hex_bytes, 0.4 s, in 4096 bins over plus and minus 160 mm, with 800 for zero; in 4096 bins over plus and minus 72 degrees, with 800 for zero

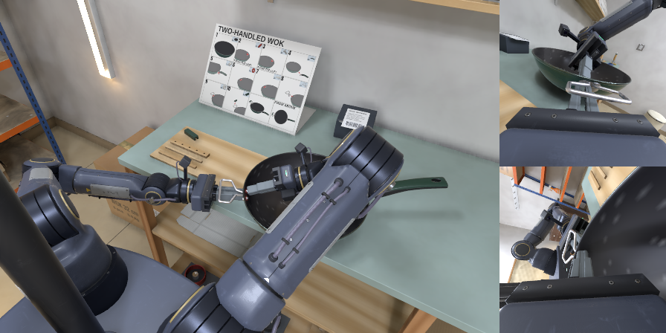R 9 662 639, -93 36 5, 34 85 40, 0. L -24 679 639, 100 1 -7, -7 -19 -98, 7. Base. Camera 746, 0 67 74, 100 0 0

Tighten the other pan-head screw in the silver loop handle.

8018058108007F46DCE1B7FE80F7FE80D8007FCF54800800800
